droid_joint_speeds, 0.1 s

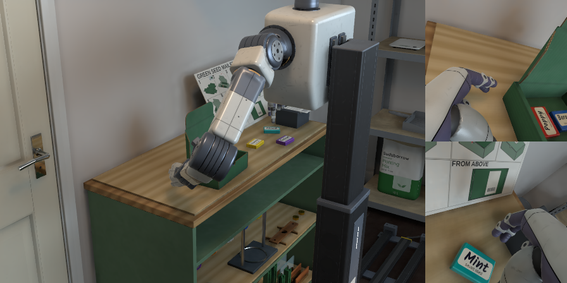R joints -12 37 7 103 4 -74 63, 422 -512 81, 0 -1 -100, 54 -84 1, 71, tips 14 4 124, 23 89 126, 6 90 126, -10 40 66, -21 39 59. L joints -14 56 -39 109 -11 3 115, 353 157 87, 3 -85 -53, -100 -7 5, 96, tips 15 12 123, 23 -106 124, 6 -107 125, -10 -40 66, -22 -39 60. Torso joints 888. Base. Camera -677 1542 903, 53 -76 -38, -82 -57 0

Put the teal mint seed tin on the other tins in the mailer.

[0.03, -0.16, -0.14, -0.42, -0.20, 0.42, 0.06, 0.36, 0.000, 0.000, 0.000, 0.000, 0.000, 0.000, 0.000, 0.000, 0.000, 0.000, 0.000, 0.000, 0.000, 0.000, 0.000, 0.01, 0.00, -0.01, 0.00, 0.00, -0.01, 0.00, 0.00, 0.000, 0.000, 0.000, 0.000, 0.000, 0.000, 0.000, 0.000, 0.000, 0.000, 0.000, 0.000, 0.000, 0.000, 0.000, -0.001, 0.000, 0.000, 0.00]
